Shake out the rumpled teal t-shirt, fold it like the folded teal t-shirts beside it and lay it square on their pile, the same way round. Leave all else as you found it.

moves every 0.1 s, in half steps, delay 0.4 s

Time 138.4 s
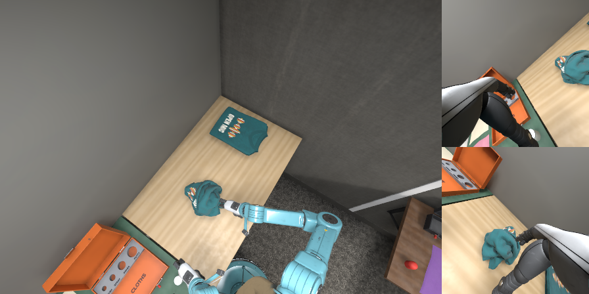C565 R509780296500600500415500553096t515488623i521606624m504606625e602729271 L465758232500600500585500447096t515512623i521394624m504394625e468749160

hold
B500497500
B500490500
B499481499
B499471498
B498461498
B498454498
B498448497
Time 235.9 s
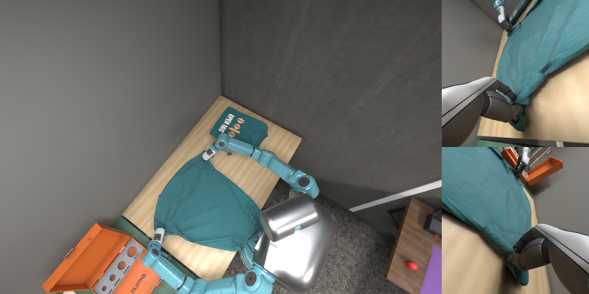C565 R474837389488598517416500446000t518546623i519561623m504549626e564799373 L409837270479598502492500400000t519450622i521435624m505461621e470800205

L515474531500510500500
L517478531500510500500
L517480531500510500500
L517480531500510498500
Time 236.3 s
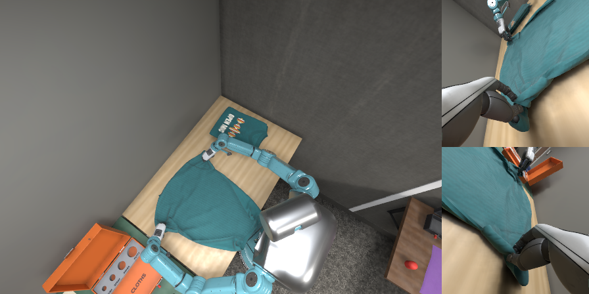C565 R474837389488598517416500446000t518546623i519561623m504549626e564799373 L411828276479598504483500402000t519450622i521435624m505462621e468797208

L516480533500510498500
L518486539500510500500
L524490547500512500500
L528494551500514500500
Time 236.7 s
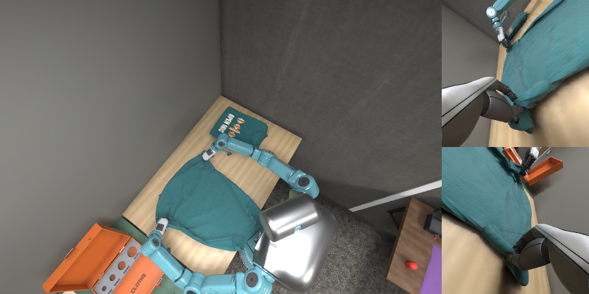C565 R474837389488598517416500446000t518546623i519561623m504549626e564799373 L415823282479598505475500403000t519450622i521435624m505462621e467795212

L528494551500514500500
L526502551496510502500
L526510553492506504500
L528516553490506506500
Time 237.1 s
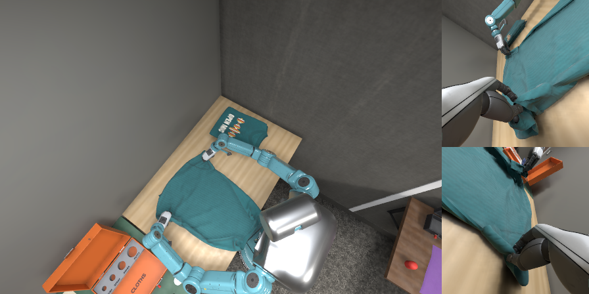C565 R474837389488598517416500446000t518546623i519561623m504549626e564799373 L419820291481598507467500406000t520450622i521435624m505462621e466794218

L528518553490504506500
L524522549490502506500
L522530543490500506500
L522534541490500506500
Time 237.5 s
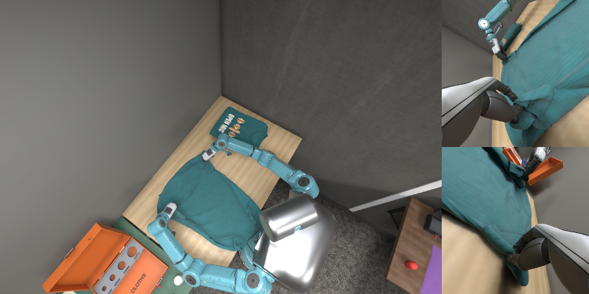C565 R474837389488598517416500446000t518546623i519561623m504549626e564799373 L426822304479598503460494408000t520450622i521435624m505462620e466793229

L520534539490500504500
L517532531492500504500
L511532521
L507530514496500502500
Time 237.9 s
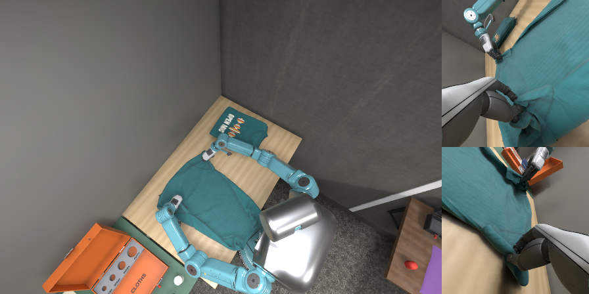C565 R474837389488598517416500446000t518546623i519561623m504549626e564799373 L430827312475597497460487409000t520450622i521435624m505462620e467793236

L507526512496500502500
L506516508
hold
hold
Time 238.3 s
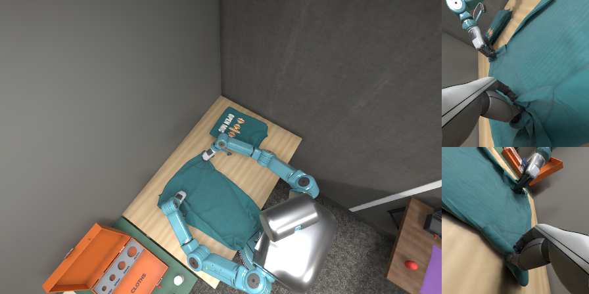C565 R474837389488598517416500446000t518546623i519561623m504549626e564799373 L433834318473596492460481410000t520450622i521435624m505462620e470794242

hold
hold
hold
hold
hold
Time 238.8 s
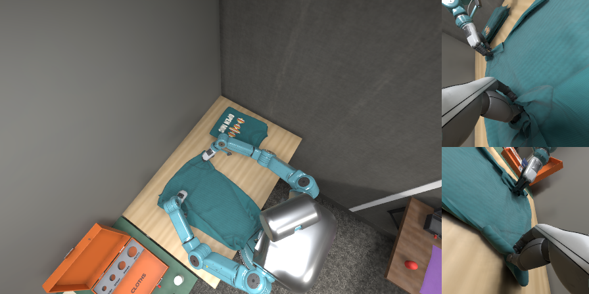C565 R474837389488598517416500446000t518546623i519561623m504549626e564799373 L434836319473596490461480410000t520450622i521435624m505462620e471795244

L496504496
L490508490
L489510485
L491508486
L494506490
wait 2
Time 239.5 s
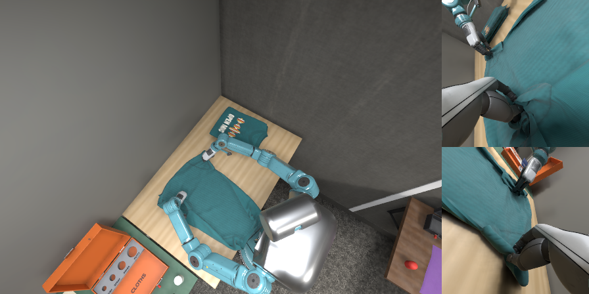C565 R474837389488598517416500446000t518546623i519561623m504549626e564799373 L433837318473596490460480410000t520450622i521435624m505462620e471795244

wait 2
Lt500475485i499518494m500500499
Lt498497496i500508498m499485503
Lt496522502i500496501m499471506
Lt495529503i500493501m499469505
Lt495532504i500492502m500474503
